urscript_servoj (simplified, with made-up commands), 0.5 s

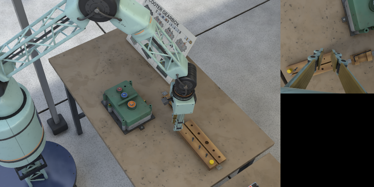R joints 38 44 101 0 36 -11, 650 -477 114, -2 2 -100, 45 89 1, 29. Torso joints 154. Camera 6 -1146 1547, 33 50 -80, 84 -55 0
servoj([0.6588, 0.7764, 1.7643, 0.0086, 0.6249, -0.1995])
rq_move(214)
set_torso([0.154])

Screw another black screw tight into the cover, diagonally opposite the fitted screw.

servoj([0.6984, 0.8720, 1.5792, 0.0023, 0.6892, -0.6869])
